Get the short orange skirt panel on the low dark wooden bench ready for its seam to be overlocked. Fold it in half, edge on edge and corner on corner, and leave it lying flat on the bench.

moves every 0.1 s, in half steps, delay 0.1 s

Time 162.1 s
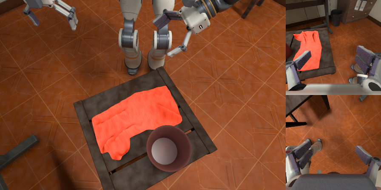C565 R427608366500600500400500505120e424482366 L518607350423561479472497596120e589512344

hold
R500506500 L500506500
R500518503e505518494 L499518502e494516495
R500534503e515532487 L500534503e489532492
R499546502e525546477 L502546501e490544490
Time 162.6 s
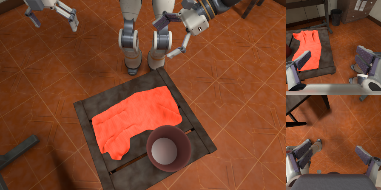C565 R427611367500600500400500505120e424484365 L518610350423561480472497596120e588514343

R500554500502500501500e531556466 L500554500502500501500e491554488
R501552498e529554469 L500552500e494552488
R501546498e524550475 L500546500e496548489
R498540499e519544482 L500540500e496540492
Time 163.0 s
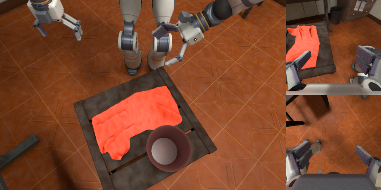C565 R427622366500600501400499505120e430496359 L518621350423560480472496596120e586525341

R500540500501500498500e512544484 L500538500e496540492
R500544503504500498500e505546486 L501538498e496540492
R499544504e501546488 L500536497498500499500e497538490
R499534504503500500500e498534496 L498528499e498530493
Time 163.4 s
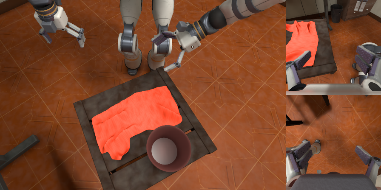C565 R427631367501600503400500505120e433506355 L519629350423561480472496596120e586534339

R500518503e499518502 L498514499e498516496
Re499504502 Le498504499
hold
hold
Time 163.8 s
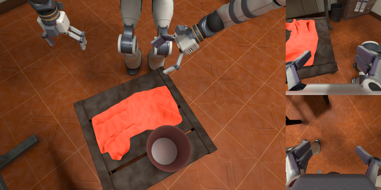C565 R427634367501600504400500505120e432510355 L518631350423561480472497596120e585537338

hold
L504484495510496503460
L507462488522492507460
L509436479532488507460
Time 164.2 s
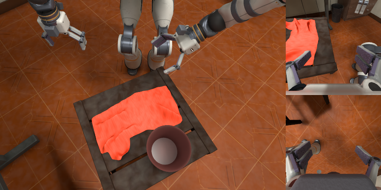C565 R427634367501600504400500505120e432510354 L519629349423561481470491595120e587536339

L509424472539486505460
L508438473527488501460
L509462479514490495473
L507476485506492495500
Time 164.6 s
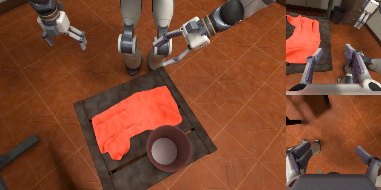C565 R427634367501600504400500505120e432510354 L521616344423562487462471588054e599522350

L504478485505494496500e522488524
L504478485505494496500e556516535
L500474497510500497500e576540543
L501474498510500497500e576554543
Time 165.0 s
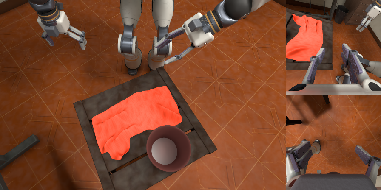C565 R427634367501600504400501505120e432510354 L522611341426565487457468585051e605520356

L515482467507486485500e555546534
L526486437505472471500e522520514
L528504431510464464500e491500486
L527534442515460461500e464504458
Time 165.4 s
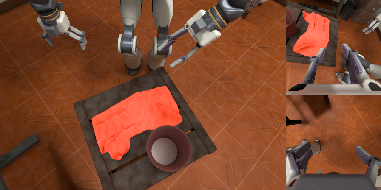C565 R427634367501600504400500505120e432510354 L525607333437576482443471577051e615528363

L522556451514458463500e460524444
L519562459510454467500e458536443
L517562465505450474500
L515562467500448477500
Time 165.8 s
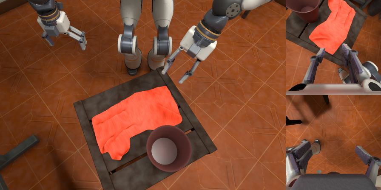C565 R427634367501600504400500505120e433510354 L530618322465590475416482551051e608532353

L513564470496448482500
L511562473491446488500
L511558476488446493500e452550464
L510556477484446498500e451554468
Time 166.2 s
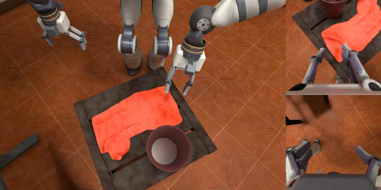C565 R427634367501600504400500505120e433510354 L533631315488592462401494515051e597540343

L509550482483454499500
L507542485483462502500
L506532489488470503500
L504524495490478503500
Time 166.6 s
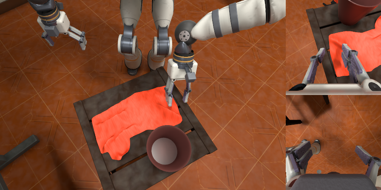C565 R427634367501600504400500505120e433510354 L535640311503586449402493483051e589551338

L502516497493486502500
hold
hold
hold
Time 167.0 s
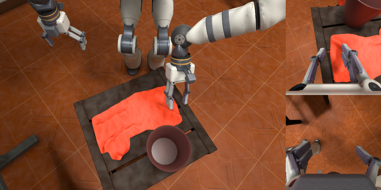C565 R427634367501600504400500505120e433510354 L535642310506584446404491475051e587555337

L499504502
L498508503501502498500
L498510506
L498510506
L498512506501500498500
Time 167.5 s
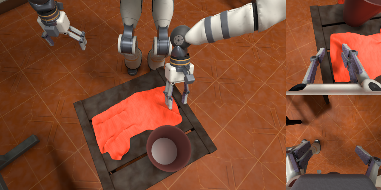C565 R427634367501600504400500505120e433510354 L535643310506584447403491475051e587556337

L499512504
L499512502
L500510500
L500510500
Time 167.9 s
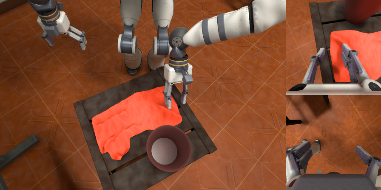C565 R427634367501600504400500505120e433510354 L535646311507585447403492475051e585558336

L500512500
L500512500
L500500500
hold
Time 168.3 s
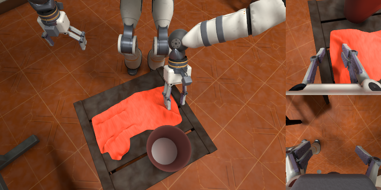C565 R427634367501600504400500505120e432510354 L534648311506584447403492475051e585559336

hold
hold
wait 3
L502502501
L502504501500500500490
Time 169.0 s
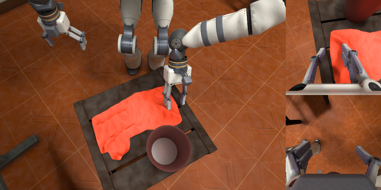C565 R427634367501600504400500505120e433510354 L534647311507585447403492475051e585559336

hold
L502504501502500501479
L502504501500500503500
L503502500499500504470
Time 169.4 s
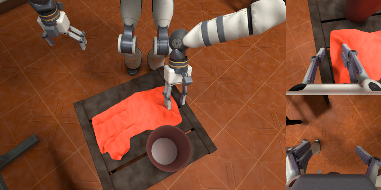C565 R427634367501600504400500505120e432510354 L534648311506585447403491475050e586559337

L504504501499500504500
L503504500499500504490
L503506500497500508490
L504504501497500510495
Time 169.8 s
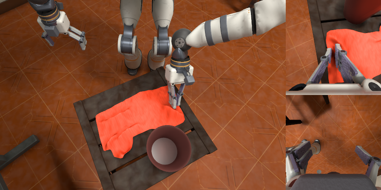C565 R427634367501600504400501505120e432510354 L535647311502584446404486476009e588560338

L504504501497500513500
L504504501497500513495
L502504501498500509500
L500504500
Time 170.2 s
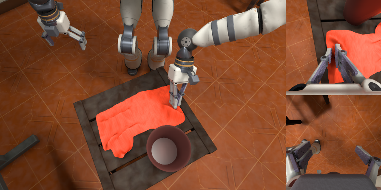C565 R427634367501600504400501505120e432510354 L535648311494583444406477476009e593561340

hold
hold
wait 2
L494482498
L488460493500500497500
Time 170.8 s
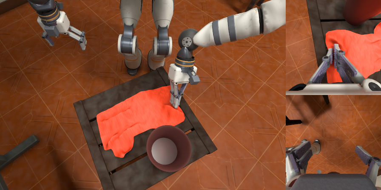C565 R427634367501600504400500505120e432510354 L535647312493583444406476476002e594561340

L474436488501500496500
L465418483502500494500
L455412480502500494500
L449414478500500493500
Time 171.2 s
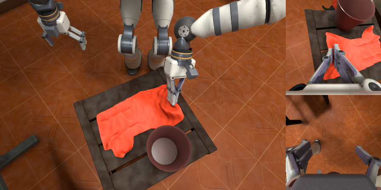C565 R427634367501600504400500505120e433510354 L529633309496583445405479476002e591553338

L440418477
L437426477501500496500
L447444480501500496500
L458460486
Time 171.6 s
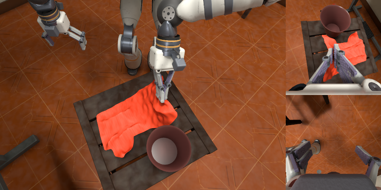C565 R427634367501600504400500505120e433510354 L517616304499584445404483476002e580541336

L478480493
hold
L501500498
hold
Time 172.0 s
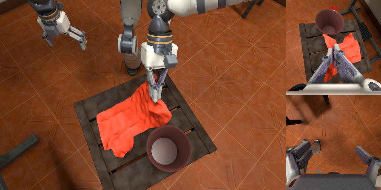C565 R427634367501600504400500505120e433510354 L513612303500584445404484476002e575538335

hold
hold
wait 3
L483498489501500498500
L464498478
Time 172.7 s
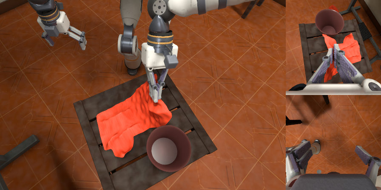C565 R427634367501600504400500505120e432510354 L513612302500584445404484476002e575539335

L445500466501502496500
L432506458
L423518456500502497500
L425532460500502497500
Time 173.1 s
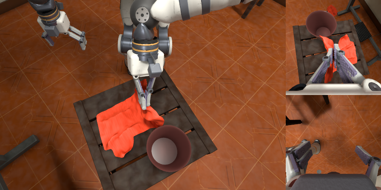C565 R427634367501600504400500505120e433510354 L502613296502584446404487476002e564540333

L433550466501504496500
L442562473500504497500
L449574478500504497500
L458576483
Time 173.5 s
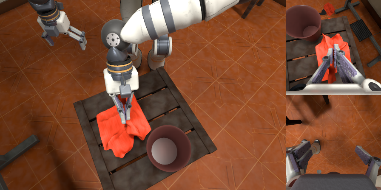C565 R427634367501600504400500505120e433510354 L488623288504585448403490477002e547550334

L473566489498502499500
L486550495
L494528498497502500500
hold
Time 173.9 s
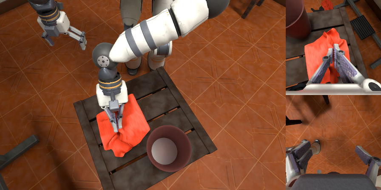C565 R427634367501600504400500505120e433510354 L482636285505585448403492478002e537560337

hold
L501500498
hold
L498502499
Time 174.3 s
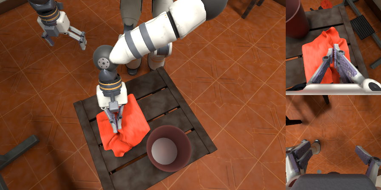C565 R427634367501600504400500505120e432510354 L482638285504585447403492479002e537561337

L486504495
L474510488
L465518486
L467524485500500500538
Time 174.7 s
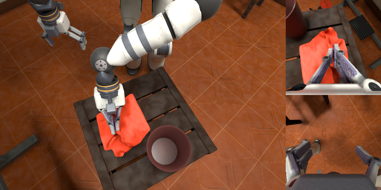C565 R427634367501600504400500505120e433510354 L479639284505585447403492479002e534563338

L477516490
L490504497
L494496498
L494494498
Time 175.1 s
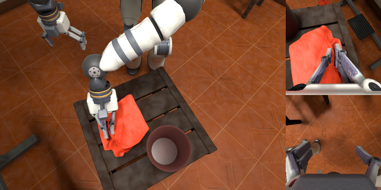C565 R427634367501600504400500505120e433510354 L474642282505585447403492478009e526568343

L492490497
L492480497
L494460498
L498442499
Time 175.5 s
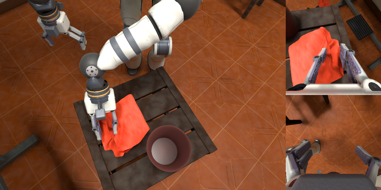C565 R427634367501600504400500505120e433510354 L473639281505585447403492479040e525567343

L503432500
L508438503
L506462502
L504486501
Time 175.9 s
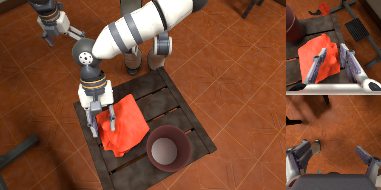C565 R427634367501600504400501505120e432510354 L473626281504585447403492479040e529558340

hold
L500500500
L500500500500502500515
L504504498499512502500
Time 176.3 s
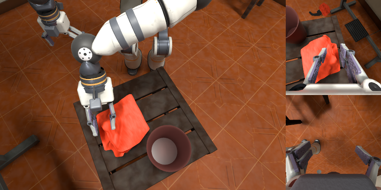C565 R427634367501600504400500505120e432510354 L474624281505585447403492479040e530557339

L512510494499524502500
L520514493496540502500
L525516494496552502500
L526518492498556503500
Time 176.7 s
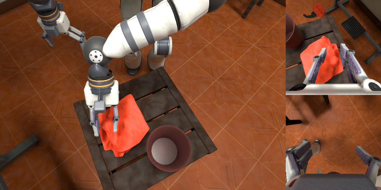C565 R427634367501600504400501505120e432510354 L476626281494584446401491496043e538556336

L527520491498558503500
L526524492496558505500
L520524493495558504500
L510532493496552502500
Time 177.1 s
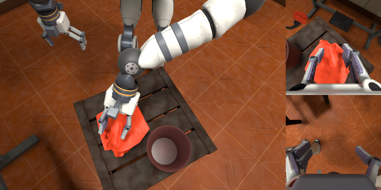C565 R427634367501600504400501505120e432510354 L481630279470582451408489537055e555556333

L502540491499540502500
L490544487499524502500
L481546485
L478538489
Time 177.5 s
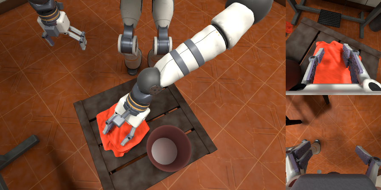C565 R427634367501600504400500505120e432510354 L482638277456581461423489563055e558563333

L484528491
L492514494
hold
hold
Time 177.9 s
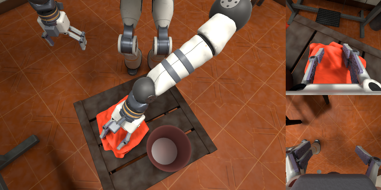C565 R427634367501600504400500505120e433510354 L479645275455581461424489564055e553568334

hold
L500480500
L502454501498500499540
L508428506497500498540
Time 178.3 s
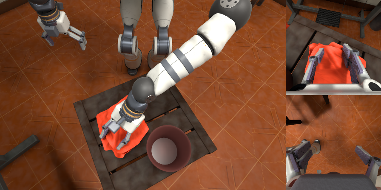C565 R427634367501600504400500505120e432510354 L479644275456581461424489564055e553567334

L516414515495500496540
L531412526495500496540
L541420539497500498540e560422501
L552434547497500498534
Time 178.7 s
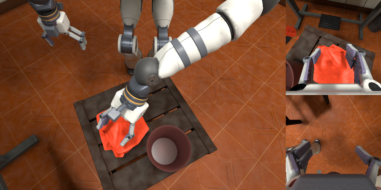C565 R427634367501600504400501505120e432510354 L481628277457580458423492564075e561553332

L560448556496500495500
L567456561498500496500
L568462562498502496500
L560472556498502496500
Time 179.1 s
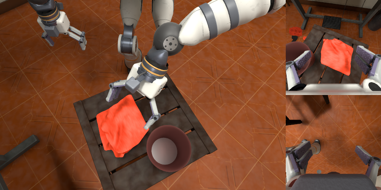C565 R427634367501600504400501505120e432510354 L493615288459579455423496564120e577541335

L549478545498500496500
L537482534
L526488525500500497500
L515494514
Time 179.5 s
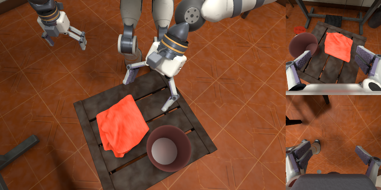C565 R427634367501600504400501505120e432510354 L505608300460578453423499564120e589536340

hold
hold
hold
hold
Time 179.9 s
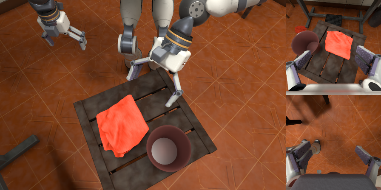C565 R427634367501600504400500505120e432510354 L507607302461579453423500564120e591535341

hold
hold
hold
hold
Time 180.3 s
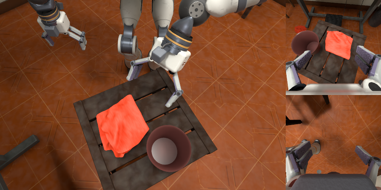C565 R427634367501600504400500505120e432510354 L507607302461579453423500564120e591535341

hold
hold
hold
hold
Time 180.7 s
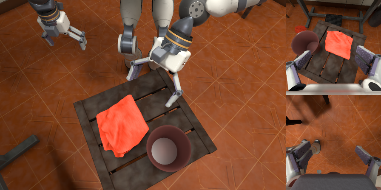C565 R427634367501600504400500505120e432510354 L507607302461579453423500564120e591535341

done
